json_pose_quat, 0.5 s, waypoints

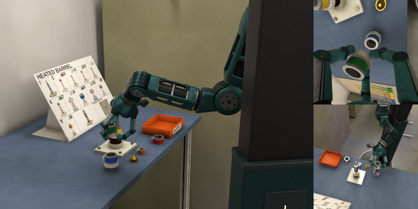R 237 429 127, 14 33 -93, -98 -11 -18, 41, tips 0 -35 152, 15 9 147, -30 17 152. Base. Camera -1011 436 652, 94 -11 -32, -12 -99 0
{"arm": {"position": [0.237, 0.429, 0.127], "rotation": [0.172, -0.743, 0.645, 0.057], "gripper": 0.041, "thumb": [0.000, -0.035, 0.152], "index": [0.015, 0.009, 0.147], "middle": [-0.030, 0.017, 0.152]}, "base": [0.000, 0.000, 0.000]}

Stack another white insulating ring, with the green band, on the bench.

{"arm": {"position": [0.229, 0.430, 0.056], "rotation": [0.174, -0.756, 0.628, 0.063], "gripper": 0.027, "thumb": [0.000, -0.022, 0.148], "middle": [-0.015, 0.008, 0.147]}}
